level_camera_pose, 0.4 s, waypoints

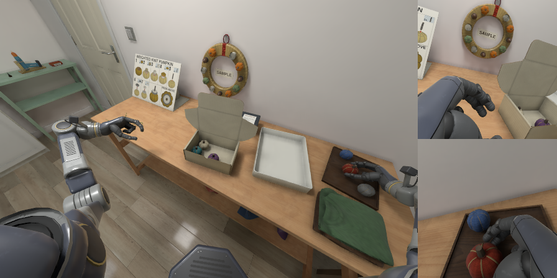R 662 564 347, -46 64 61, 79 0 61, 67, tips 15 6 124, 24 88 125, 6 88 125, -10 41 66, -21 39 60. L -315 423 447, 85 50 -19, -34 23 -91, 35, tips 15 -22 124, 24 -71 125, 6 -72 125, -10 -40 66, -21 -39 60. Base. Camera 1398, 0 72 70, 100 0 0
R666641337454564561579500561067t500500500i500500500m500500500r500500500l500500500 L421606362585550481466523409035t500500500i500500500m500500500r500500500l500500500 B500500500

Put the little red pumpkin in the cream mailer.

R666641337454564561579500561040t500514500i500486500m500488500 Ll500500501
